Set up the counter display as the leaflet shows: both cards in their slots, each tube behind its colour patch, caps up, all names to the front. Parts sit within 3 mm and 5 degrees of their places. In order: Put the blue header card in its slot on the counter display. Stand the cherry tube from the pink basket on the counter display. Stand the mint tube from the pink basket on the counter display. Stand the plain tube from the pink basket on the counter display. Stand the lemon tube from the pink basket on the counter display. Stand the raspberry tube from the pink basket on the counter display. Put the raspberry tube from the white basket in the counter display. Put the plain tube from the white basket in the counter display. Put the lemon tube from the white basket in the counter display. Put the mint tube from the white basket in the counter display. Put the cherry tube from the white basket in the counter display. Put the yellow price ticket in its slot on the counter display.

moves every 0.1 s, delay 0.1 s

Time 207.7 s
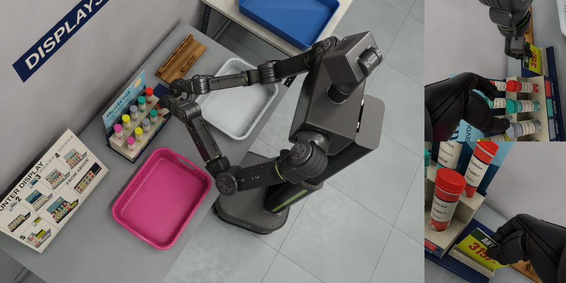C568 R512888453488599494420494560000t513532604i520543605m506544605r492535550l482534545e611835457 L501856417454588490526502403041t512488605i520434605m505434606r492466555l482467550e567829338

R501503500501500499500
R501504498503500498500
R499504497504500497500
R499505496506500497500
R498505496506500497500
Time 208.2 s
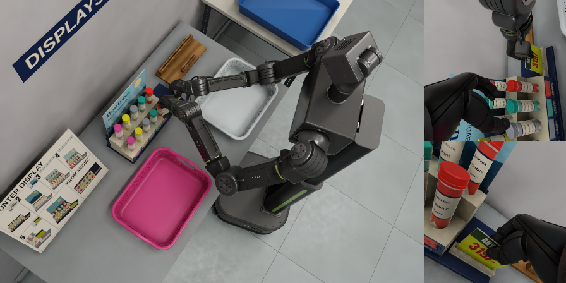C568 R512889452490599498420493559000t513532604i520543605m506544605r492535550l482534545e609834455 L501856417454588490526502403041t512488605i520434605m505434606r492466555l482467550e567829338

R499506495505500497500
R499506496504500497500
R500506498
R501505499
hold
